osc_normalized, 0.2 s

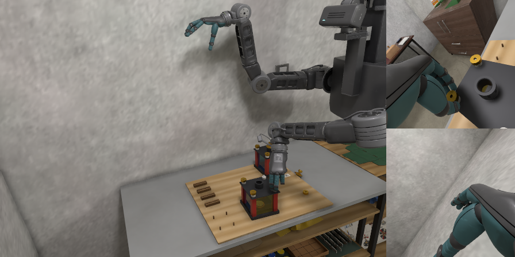R 666 -286 709, 59 -6 -80, 80 -7 59, 96, tips 15 -12 123, 21 106 124, 4 106 125, -13 107 122. L 526 80 147, -1 1 -100, -59 -81 0, 22, tips 15 -29 125, 24 -65 125, 7 -65 126, -10 -40 66. Base. Camera 1069 879 830, -25 -88 -39, -94 31 -10

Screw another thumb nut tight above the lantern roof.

[0.000, 0.000, 0.000, 0.000, 0.000, 0.000, -1.00, 0.000, 0.000, 0.000, 0.000, 0.000, 0.000, 0.000, 0.000, 0.000, 0.000, 0.000, 0.000, 0.000, 0.000, 0.000, 0.000, 0.000, 0.000, 0.89, 0.001, -0.002, -0.003, 0.000, 0.019, 0.000, 0.000, -0.018, 0.001, 0.000, 0.000, 0.000, 0.000, 0.000, 0.000]
